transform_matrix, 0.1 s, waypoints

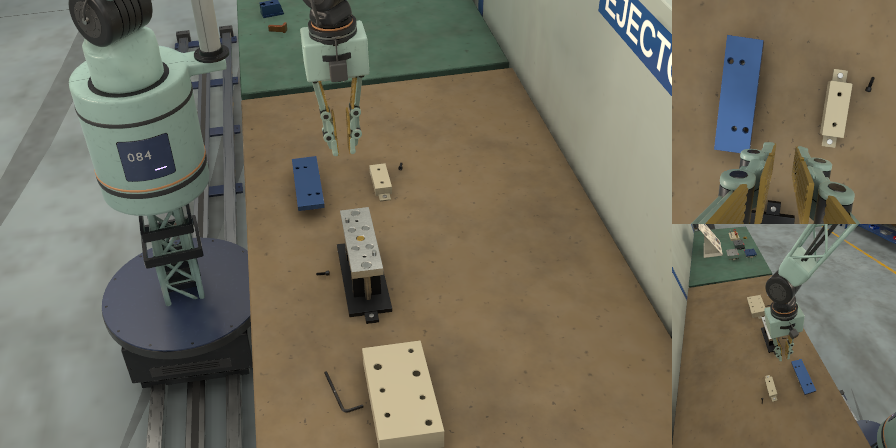R 525 411 1018, 0 1 -100, 14 99 1, 21. Base. Camera 1919 111 1944, -77 15 -62, 25 97 -7
matrix: -0.991 0.137 0.004 0.525 0.137 0.991 0.007 0.411 -0.003 0.007 -1.000 1.018; gripper: 0.021
base: 0.000 0.000 0.000

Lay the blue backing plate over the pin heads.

matrix: -0.990 0.138 0.010 0.526 0.138 0.990 0.012 0.411 -0.008 0.013 -1.000 1.018
base: -0.056 0.008 0.000
